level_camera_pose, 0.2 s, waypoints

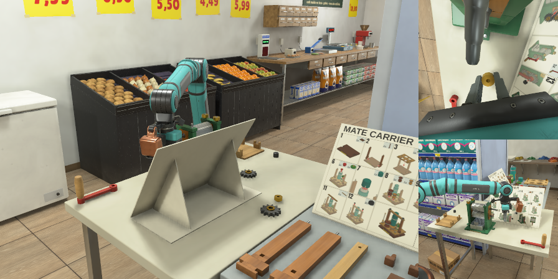R -156 487 1213, 0 100 0, 93 0 -37, 25. Base. Camera 1401, 0 31 95, 100 0 0
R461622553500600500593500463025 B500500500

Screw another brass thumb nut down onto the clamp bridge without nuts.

R461610553500600500599500513000
